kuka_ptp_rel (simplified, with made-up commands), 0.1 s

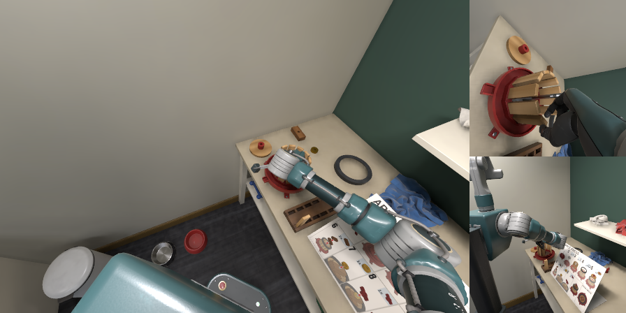R joints 52 22 -79 93 10 -87 48, 573 -43 149, 10 -47 -88, 98 22 0, 7, tips 15 32 124, 16 63 125, 7 45 64, -10 42 56, -22 41 52. Torso joints 849. Base. Camera 123 26 762, 55 23 -80, 39 -92 0

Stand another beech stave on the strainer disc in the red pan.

PTP_REL {A1 0.14, A2 1.05, A3 0.64, A4 1.67, A5 0.97, A6 0.19, A7 -0.65}
GRIP(16.7)
SET_middle({middle_x -0.5, middle_y -0.9, middle_z 0.4})
SET_ring({ring_x 0.1, ring_y -0.5, ring_z 1.5})
SET_little({little_x 0.4, little_y -0.4, little_z 1.6})
